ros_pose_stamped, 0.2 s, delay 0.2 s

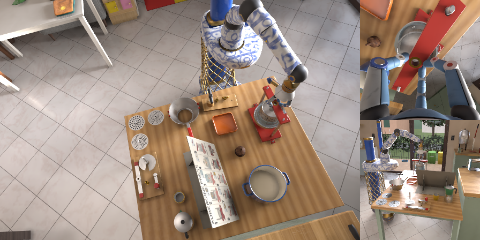R 569 59 240, -3 -2 -100, 0 100 -2, 25, tips 0 -33 146, 9 11 142, -9 11 141. Base. Camera 1011 -451 1264, -43 1 -90, 24 97 -11
pose: {position: {x: 0.5688, y: 0.0587, z: 0.2404}, orientation: {x: 0.002, y: -1.000, z: 0.011, w: 0.016}}
gripper: {position: 0.0246}
thumb: {thumb_x: 0.0000, thumb_y: -0.0329, thumb_z: 0.1457}
index: {index_x: 0.0095, index_y: 0.0106, index_z: 0.1416}
middle: {middle_x: -0.0089, middle_y: 0.0105, middle_z: 0.1415}
base: {forward: 0.0000, left: 0.0000, turn_left: 0.000}

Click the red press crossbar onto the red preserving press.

pose: {position: {x: 0.5674, y: 0.0579, z: 0.2352}, orientation: {x: 0.002, y: -1.000, z: 0.012, w: 0.015}}
gripper: {position: 0.0100}
thumb: {thumb_x: 0.0000, thumb_y: 0.0064, thumb_z: 0.1233}
index: {index_x: 0.0063, index_y: -0.0151, index_z: 0.1315}
middle: {middle_x: -0.0060, middle_y: -0.0154, middle_z: 0.1313}
base: {forward: 0.0000, left: -0.0001, turn_left: 0.000}
